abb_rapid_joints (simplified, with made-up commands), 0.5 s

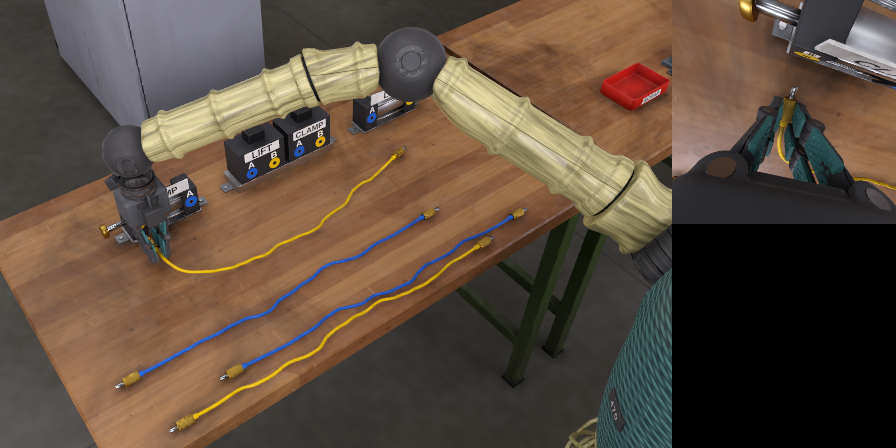R joints 118 25 32 58 -41 -71 63, 963 -360 49, -1 1 -100, -79 -61 1, 14. Torso joints 508. Camera 617 561 1069, 0 -69 -72, -100 -1 1
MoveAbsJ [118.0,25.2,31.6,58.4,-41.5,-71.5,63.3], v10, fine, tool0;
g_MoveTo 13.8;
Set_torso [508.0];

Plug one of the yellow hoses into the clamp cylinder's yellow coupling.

MoveAbsJ [116.4,25.0,31.7,54.0,-40.8,-73.3,60.6], v50, fine, tool0;
g_MoveTo 0.0;
